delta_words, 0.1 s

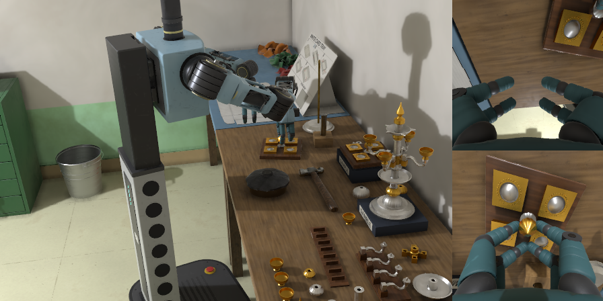R 174 918 1909, 0 100 0, -9 0 100, 19, tips 18 -17 130, 19 18 131, -19 5 126, -19 -5 126. L 41 891 2028, 0 100 0, -1 0 -100, 34, tips 19 25 110, 19 -25 109, -19 -25 110, -19 25 110. Base. Camera 967, -3 45 89, 100 6 0

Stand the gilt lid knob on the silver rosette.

R left 3 down 1 near 8 cw 30 close 15t500530485i499456468m500472479r500528479 L right 0 close 1t500501501i500500500m500500500r500500500 B500500500
